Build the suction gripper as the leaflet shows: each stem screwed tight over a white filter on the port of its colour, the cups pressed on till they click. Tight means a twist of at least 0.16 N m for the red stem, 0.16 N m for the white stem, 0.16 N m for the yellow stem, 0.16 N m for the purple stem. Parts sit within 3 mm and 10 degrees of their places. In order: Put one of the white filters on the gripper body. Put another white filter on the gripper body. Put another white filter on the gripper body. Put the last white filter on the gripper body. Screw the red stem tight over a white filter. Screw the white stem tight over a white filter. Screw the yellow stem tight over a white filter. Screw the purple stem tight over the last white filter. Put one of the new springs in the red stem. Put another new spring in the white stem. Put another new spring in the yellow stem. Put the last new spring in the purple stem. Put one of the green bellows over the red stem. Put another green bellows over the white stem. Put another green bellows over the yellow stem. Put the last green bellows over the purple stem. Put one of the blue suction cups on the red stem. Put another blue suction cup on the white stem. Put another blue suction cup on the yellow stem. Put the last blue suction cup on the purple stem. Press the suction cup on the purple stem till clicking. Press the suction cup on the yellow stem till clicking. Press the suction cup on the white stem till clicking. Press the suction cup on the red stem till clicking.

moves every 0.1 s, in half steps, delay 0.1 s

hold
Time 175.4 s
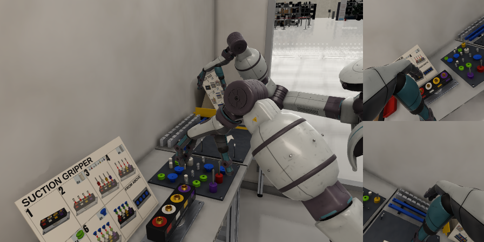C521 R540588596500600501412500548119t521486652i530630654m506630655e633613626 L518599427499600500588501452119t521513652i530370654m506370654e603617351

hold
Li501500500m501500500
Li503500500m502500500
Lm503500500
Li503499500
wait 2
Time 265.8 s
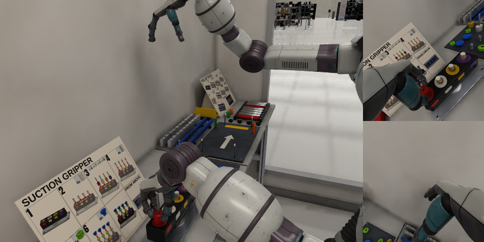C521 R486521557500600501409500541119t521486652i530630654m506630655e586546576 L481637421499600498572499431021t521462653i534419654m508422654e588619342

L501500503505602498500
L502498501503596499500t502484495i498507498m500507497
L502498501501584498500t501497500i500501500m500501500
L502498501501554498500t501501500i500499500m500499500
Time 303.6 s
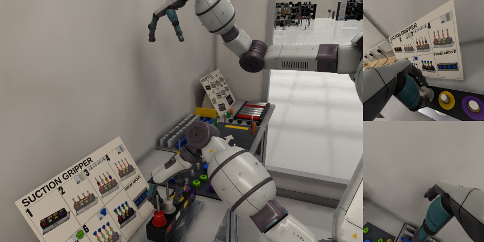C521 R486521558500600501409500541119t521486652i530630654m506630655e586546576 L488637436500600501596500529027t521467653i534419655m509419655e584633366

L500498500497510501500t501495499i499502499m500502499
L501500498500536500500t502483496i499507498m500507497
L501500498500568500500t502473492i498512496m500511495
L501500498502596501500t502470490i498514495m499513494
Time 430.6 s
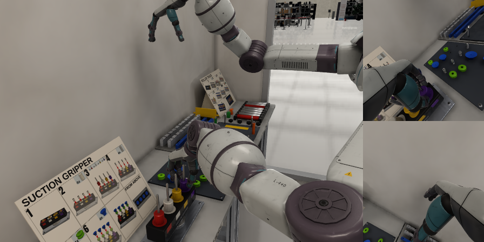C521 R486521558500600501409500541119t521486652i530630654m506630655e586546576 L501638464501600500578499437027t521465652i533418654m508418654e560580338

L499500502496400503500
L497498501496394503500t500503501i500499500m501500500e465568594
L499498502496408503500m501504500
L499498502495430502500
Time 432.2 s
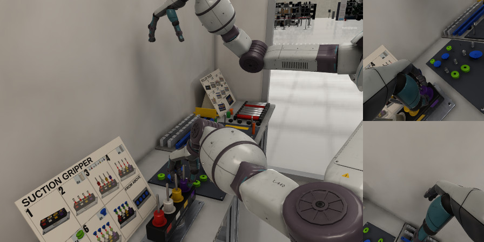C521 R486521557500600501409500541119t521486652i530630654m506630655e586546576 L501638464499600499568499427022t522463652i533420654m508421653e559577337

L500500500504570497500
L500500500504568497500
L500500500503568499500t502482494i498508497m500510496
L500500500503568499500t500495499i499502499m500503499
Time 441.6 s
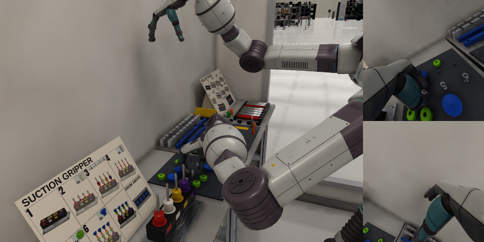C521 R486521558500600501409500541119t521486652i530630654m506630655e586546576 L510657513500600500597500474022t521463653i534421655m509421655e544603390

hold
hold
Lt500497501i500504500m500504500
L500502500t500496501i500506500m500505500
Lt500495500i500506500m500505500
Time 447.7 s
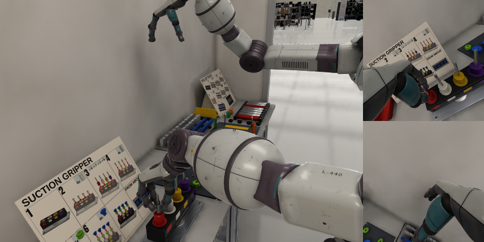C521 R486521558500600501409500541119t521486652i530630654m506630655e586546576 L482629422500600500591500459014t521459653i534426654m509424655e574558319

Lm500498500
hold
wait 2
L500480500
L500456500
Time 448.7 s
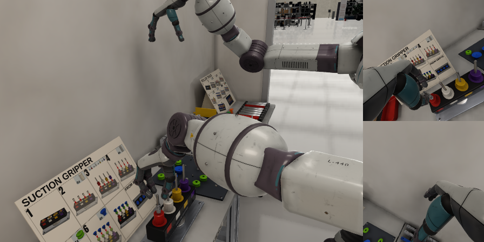C521 R486521557500600501409500541119t521486652i530630654m506630655e586547576 L482614422499600500591500459022t521463653i533421654m509420655e573554318

L526444575
L530478593
L534510604
L532526603
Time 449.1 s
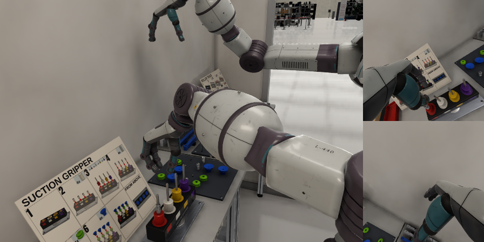C521 R486521557500600501409500541119t521486652i530630654m506630655e586546576 L487604436499600500591500459022t521463653i533421654m509420655e567557324

L533534601
L536534600e451546567
L537532601e452544570
L536530600e454546575
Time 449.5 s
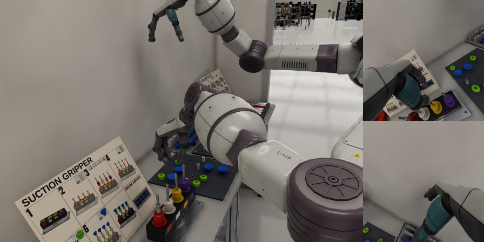C521 R486521557500600501409500541119t521486652i530630654m506630655e586546576 L495611460500600500591500459022t521463653i533421654m509420655e553570341

L536536600e457550579
L533534601e461548583
L533532601e464546587
L534534599e468546589
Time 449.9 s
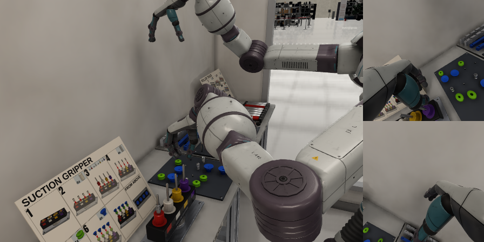C521 R486521558500600501409500541119t521486652i530630654m506630655e586546576 L501617479500600500591500459022t521463653i533421654m509420655e547578354

L536534600e471544591
L534532599e477540593
L534532599e480538595
L536534600e484538597
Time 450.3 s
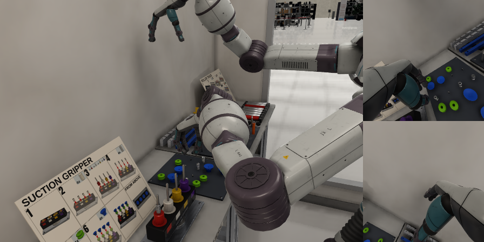C521 R486521558500600501409500541119t521486652i530630654m506630655e586546576 L509624500500600500591500459022t521463653i533421654m509420655e540587374

L536534600e488536597
L534532599e493532597
L534532599e499530598
L536534598e502530597
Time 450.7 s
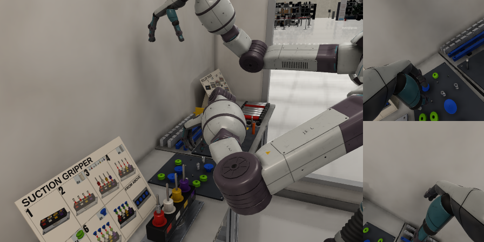C521 R486521558500600501409500541119t521486652i530630654m506630655e586546576 L516631521500600500591500459022t521463653i533421654m509420655e538594395

L534530590e505524589
L527530578
L516530550
L508532524
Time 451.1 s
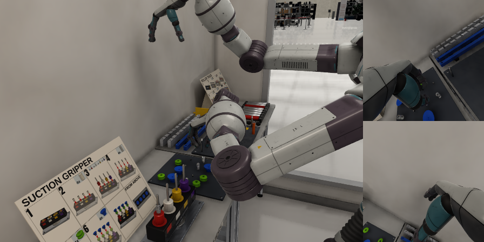C521 R486521558500600501409500541119t521486652i530630654m506630655e586546576 L523638541500600499591500459022t521463653i533421654m509420655e539601416

L504522506
hold
hold
hold
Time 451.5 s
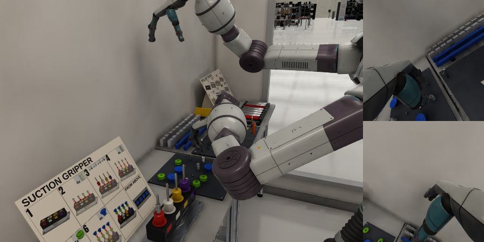C521 R486521557500600501409500540119t521486652i530630654m506630655e586546576 L524642543500600500591500459022t521463653i533421654m509420655e540602417

hold
hold
L500520500
L500540500
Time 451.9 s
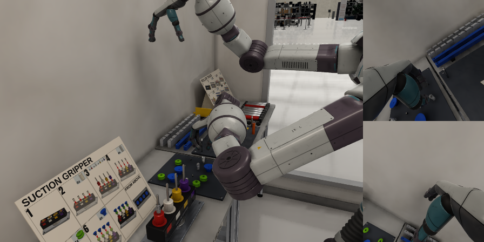C521 R486521558500600501409500541119t521486652i530630654m506630655e586546576 L524642543500600500591500459022t521463653i533421654m509420655e540602417

L503556499e510518494
L500556500
L500548500
L502536501
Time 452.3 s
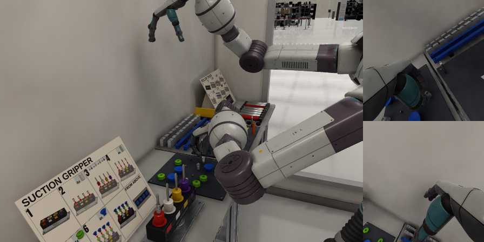C521 R486521558500600501409500541119t521486652i530630654m506630655e586546576 L524652543500600500591500459022t521463653i533421654m509420655e542606416

L500516500
hold
L500500500
hold
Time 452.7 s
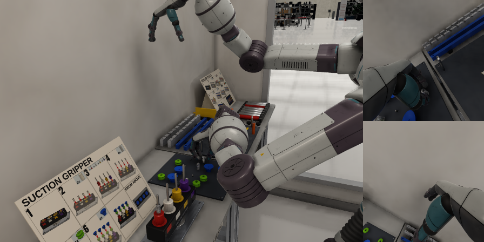C521 R486521557500600501409500541119t521486652i530630654m506630655e586546576 L524657543500600500591500459022t521463653i533421654m509420655e544608416

Lt500497500i500501500m500502500
L500502500t500494500i500504500m500505500
Lt500494500m500505500
L500502500t500494500i500505500m500505500
Lt500495500i500505500m500505500
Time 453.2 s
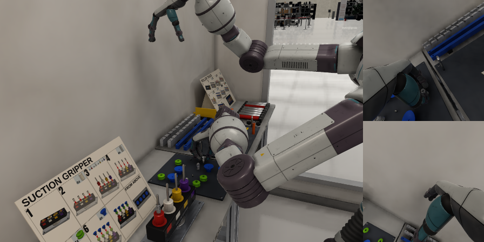C521 R486521558500600501409500541119t521486652i530630654m506630655e586546576 L524657543500600500591500459013t521458653i533424655m509425655e544608416

Lt500495500i500505500m500505500
Lt500495500i500505500m500505500
Lt500498499i500501499m500501499
Lt501494498i500502499m500501499
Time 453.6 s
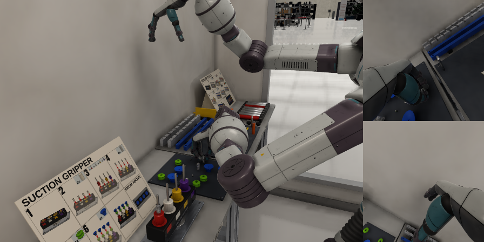C521 R486521558500600501409500541119t521486652i530630654m506630655e586546576 L524657543500600500591500459006t521455654i534428655m509429655e544608416

Lt501491496i499503498m500503497
L500496500t501490497i499504499m500504498
L500480500i499505498m500504498
L499458497
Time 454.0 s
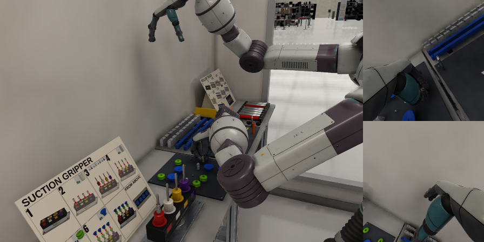C521 R486521558500600501409500541119t521486652i530630654m506630655e586546576 L524657543500600500591500459003t522452653i534427655m509430654e543608416

L496434489e480470490
L492418476e476460481
L484416456e477458464
L479422438e480462446
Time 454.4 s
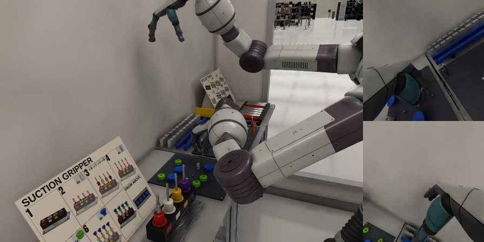C521 R486521558500600501409500541119t521486652i530630654m506630655e586546576 L523645541499600500591501459003t522452653i534428654m509430654e540603414

L474438421e487466427
L468450411e493468414
L466458405e498468408
L468464402e503468403
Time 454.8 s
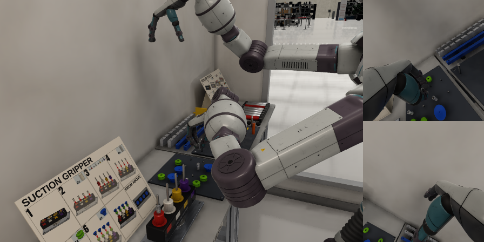C521 R486521558500600501409500540119t521486652i530630654m506630655e586546576 L518631525499600500591501459003t522452653i534428654m509430654e537595400

L468468402e507468403
L467464404e512464403
L467464404e517462406
L467466404e522460406
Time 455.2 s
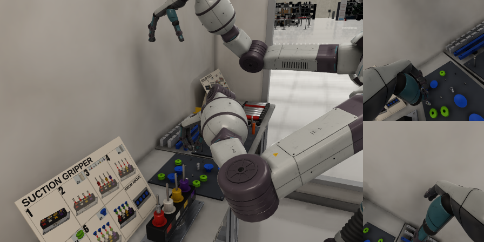C521 R486521558500600501409500540119t521486652i530630654m506630655e586546576 L511623505499600500591501459003t522452653i534428654m509430654e539588379

L467466404e525460408
L467466404e529458409
L468466402e532456411
L467464404e536454413
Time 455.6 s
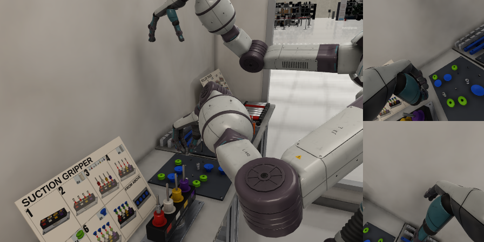C521 R486521558500600501409500540119t521486652i530630654m506630655e586546576 L504615482499600500591501459003t522452653i534428654m509430654e546577355

L467464404e541454417
L469464405e543452421
L467464404e544448424
L468468402e549452428
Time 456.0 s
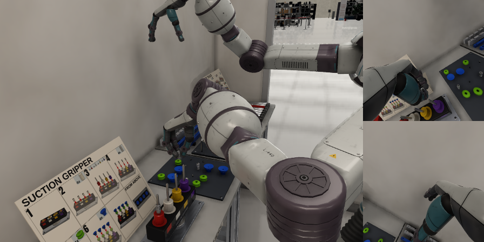C521 R486521558500600501409500540119t521486652i530630654m506630655e586546576 L497607461499600500591501459003t522452653i534428654m509430654e555567338

L467470404e551454432
L468476406
L474506421
L480534441
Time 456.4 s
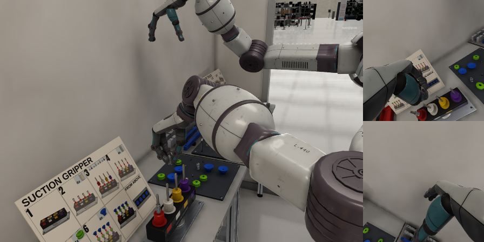C521 R486521557500600501409500540119t521486652i530630654m506630655e586546576 L490602441499600500591500459003t522452653i534428654m509430654e565559326

L489546468
L495540488
L498524499
L500508500
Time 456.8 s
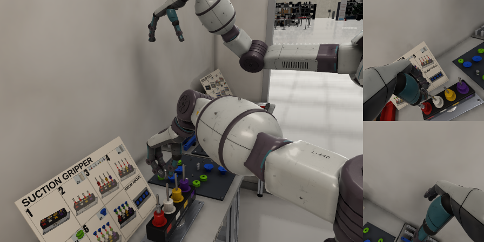C521 R486521557500600501409500541119t521486652i530630654m506630655e586546576 L488610435500600500591500459003t522452653i534428654m509430654e568559323

hold
hold
L502508501
L502514501
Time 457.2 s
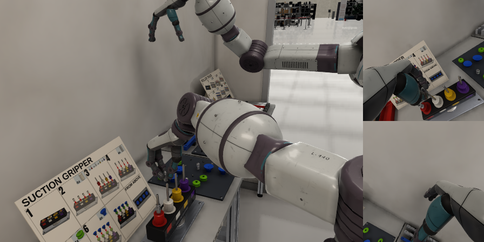C521 R486521558500600501409500541119t521486652i530630654m506630655e586546576 L488611435500600500591500459003t522452653i534428654m509430654e568559323

L502520501
L501522498
L501534498
L500544500
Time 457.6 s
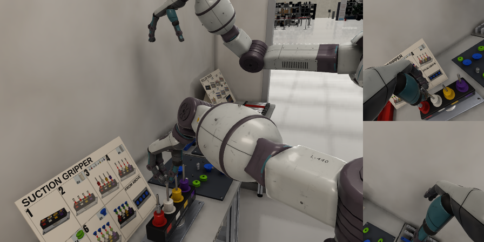C521 R486521558500600501409500541119t521486652i530630654m506630655e586546576 L488615435500600500591500459003t522452653i534428654m509430654e569560323

L500556500
L499556502
L499546502
L500530500i499504499
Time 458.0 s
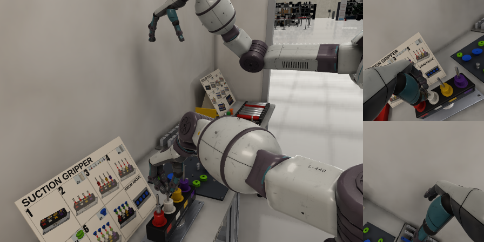C521 R486521557500600501409500540119t521486652i530630654m506630655e586546576 L489626435500600500591500459003t522452653i534429654m509430654e569563324

L500514500t500496499i499501500m500500499
Lt500505499i500496500m500495500
Lt500510500i500493500m500491501
Lt500511500i500493500m500491501
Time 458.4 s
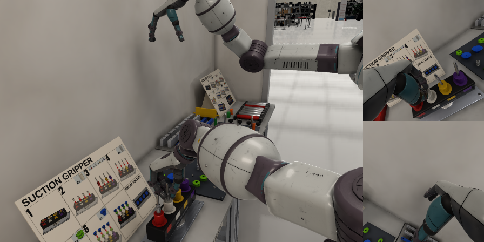C521 R486521558500600501409500541119t521486652i530630654m506630655e586546576 L489629435500600500591500459005t522453653i534427654m509429653e569564324

hold
Lt500503500m500498500
L500500500
hold
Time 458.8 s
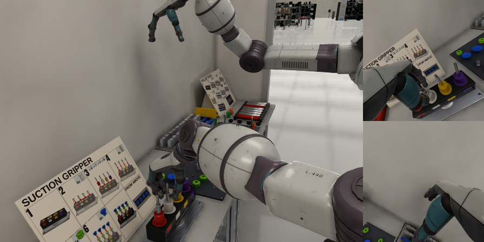C521 R486521558500600501409500541119t521486652i530630654m506630655e586546576 L488629435500600500591500459023t522464653i534421654m509420654e569564324

hold
L500482500
L500460500
L499434502
L503424508500504500500
